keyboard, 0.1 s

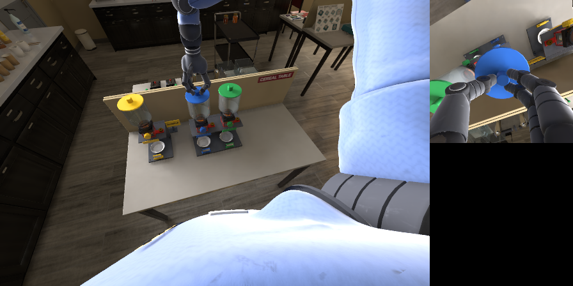R -89 454 624, -1 100 5, -97 -2 23, 15, tips 0 -20 176, 15 20 178, -15 17 178. Base. Head -15 56. Camera 930, 0 83 56, 100 0 0

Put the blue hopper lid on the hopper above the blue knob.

> f1 w1 k1 x14
